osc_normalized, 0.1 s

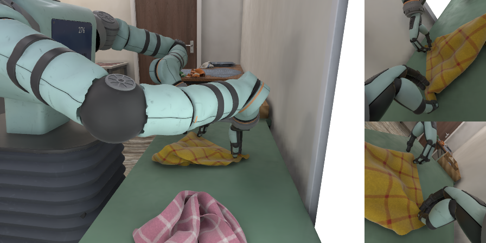R 520 -10 11, 0 1 -100, 1 100 1, 1, tips 14 37 100, 18 49 103, 3 52 103. L 395 112 25, -1 0 -100, -96 28 0, 34, tips 12 -16 104, 18 -63 105, 3 -63 105. Base. Camera 489 -668 297, -15 95 -29, 99 15 -1

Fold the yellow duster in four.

[0.005, 0.001, -0.005, 0.000, 0.000, 0.000, 1.00, -0.006, -0.011, 0.009, 0.001, 0.007, 0.003, 0.000, 0.003, 0.008, 0.000, 0.000, 0.000, 0.000, 0.000, 0.000, 0.16, 0.000, 0.000, 0.000, 0.000, 0.000, 0.000, 0.000, 0.000, 0.000, 0.000, 0.000, 0.000]
